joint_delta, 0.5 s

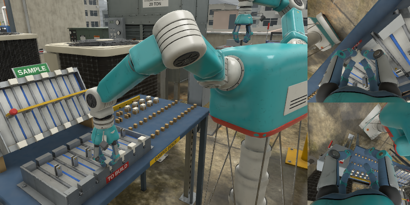R joints 134 74 -81 120 -40 97 166, 270 -198 397, 1 0 -100, 0 100 0, 40, tips 0 -27 123, 26 0 123, 0 26 123, -26 0 123. L joints 71 137 -111 115 -75 54 93, 136 638 75, 0 0 -100, -36 93 -1, 23, tips 0 17 123, 15 0 123, 0 -20 124, -15 0 123. Torso joints 442. Base. Camera -448 859 488, 77 -54 -34, -57 -82 -1

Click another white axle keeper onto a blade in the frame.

R499499500499499500500501t500500500i500500500m500500500r500500500 L486496606542507572576533t500520500i521500500m500482499r479500500 B500500500
